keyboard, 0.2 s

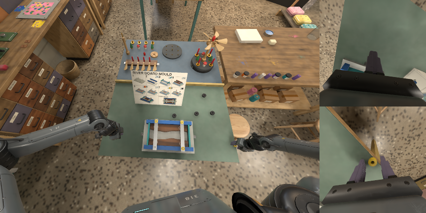R 586 872 45, 0 100 0, 84 0 -54, 42. L -273 754 115, 0 100 0, -21 0 98, 0. Base. Head -12 67. Camera 1706, 0 92 39, 100 0 0

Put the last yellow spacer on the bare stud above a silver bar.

R> d1 f1 x40
